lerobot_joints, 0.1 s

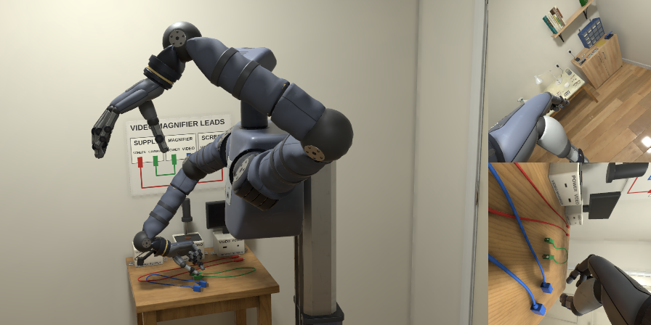R joints 47 63 -98 79 85 -104 131, 202 -463 63, -67 36 -65, -56 -82 12, 11, tips 15 28 124, 15 65 125, 6 44 74, -10 40 66, -22 39 60. L joints 35 120 9 108 121 -86 20, 338 402 669, 0 0 -100, -100 0 0, 96, tips 15 12 123, 21 -106 124, 4 -106 125, -13 -107 122, -28 -104 102. Torso joints 843. Base. Camera 254 1545 880, -11 -97 -21, -99 12 -3
{"right_j1.pos": 46.7, "right_j2.pos": 62.5, "right_j3.pos": -97.7, "right_j4.pos": 79.2, "right_j5.pos": 85.1, "right_j6.pos": -104.2, "right_j7.pos": 131.2, "right_grip.pos": 12, "right_thumb_x.pos": 14.8, "right_thumb_y.pos": 28.0, "right_thumb_z.pos": 124.5, "right_index_x.pos": 15.2, "right_index_y.pos": 64.7, "right_index_z.pos": 125.4, "right_middle_x.pos": 6.1, "right_middle_y.pos": 43.9, "right_middle_z.pos": 74.3, "right_ring_x.pos": -10.0, "right_ring_y.pos": 40.0, "right_ring_z.pos": 66.2, "right_little_x.pos": -21.7, "right_little_y.pos": 39.0, "right_little_z.pos": 59.7, "left_j1.pos": 35.0, "left_j2.pos": 120.4, "left_j3.pos": 8.8, "left_j4.pos": 108.4, "left_j5.pos": 120.7, "left_j6.pos": -86.1, "left_j7.pos": 20.3, "left_grip.pos": 100, "left_thumb_x.pos": 15.0, "left_thumb_y.pos": 12.0, "left_thumb_z.pos": 123.1, "left_index_x.pos": 21.1, "left_index_y.pos": -105.6, "left_index_z.pos": 124.2, "left_middle_x.pos": 4.0, "left_middle_y.pos": -106.2, "left_middle_z.pos": 125.3, "left_ring_x.pos": -12.6, "left_ring_y.pos": -106.9, "left_ring_z.pos": 121.5, "left_little_x.pos": -28.2, "left_little_y.pos": -104.4, "left_little_z.pos": 102.2, "t1.pos": 842.9, "forward.pos": 0.0, "left.pos": 0.0, "turn_left.pos": 0.0}

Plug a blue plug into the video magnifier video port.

{"right_j1.pos": 45.8, "right_j2.pos": 59.9, "right_j3.pos": -98.0, "right_j4.pos": 74.7, "right_j5.pos": 85.8, "right_j6.pos": -104.9, "right_j7.pos": 128.1, "right_grip.pos": 12, "right_thumb_x.pos": 14.8, "right_thumb_y.pos": 28.0, "right_thumb_z.pos": 124.5, "right_index_x.pos": 15.0, "right_index_y.pos": 65.2, "right_index_z.pos": 125.5, "right_middle_x.pos": 6.0, "right_middle_y.pos": 43.8, "right_middle_z.pos": 73.6, "right_ring_x.pos": -10.0, "right_ring_y.pos": 40.0, "right_ring_z.pos": 66.3, "right_little_x.pos": -21.5, "right_little_y.pos": 39.0, "right_little_z.pos": 59.7, "left_j1.pos": 35.0, "left_j2.pos": 120.4, "left_j3.pos": 8.8, "left_j4.pos": 108.4, "left_j5.pos": 120.7, "left_j6.pos": -86.1, "left_j7.pos": 20.3, "left_grip.pos": 100, "left_thumb_x.pos": 15.0, "left_thumb_y.pos": 12.0, "left_thumb_z.pos": 123.1, "left_index_x.pos": 21.1, "left_index_y.pos": -105.6, "left_index_z.pos": 124.2, "left_middle_x.pos": 4.0, "left_middle_y.pos": -106.2, "left_middle_z.pos": 125.3, "left_ring_x.pos": -12.6, "left_ring_y.pos": -106.9, "left_ring_z.pos": 121.5, "left_little_x.pos": -28.2, "left_little_y.pos": -104.4, "left_little_z.pos": 102.2, "t1.pos": 843.0, "forward.pos": 0.0, "left.pos": 0.0, "turn_left.pos": 0.0}
